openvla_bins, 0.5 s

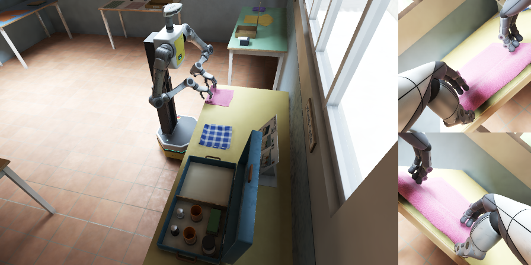R 72 -330 2118, 27 69 67, 96 -14 -25, 44, tips 14 21 134, 25 81 135, 6 81 135, -11 82 131. L 119 -454 2237, 25 74 62, -87 -10 47, 43, tips 14 -21 134, 25 -80 135, 7 -81 135, -12 -81 131. Base. Camera 1326, -5 -70 -71

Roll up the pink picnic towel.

118 138 142 124 163 95 97 128 131 128 128 126 128 128 127 128 128 126 128 117 138 143 107 159 97 94 128 124 128 128 130 128 128 129 128 128 132 128 128 128 128
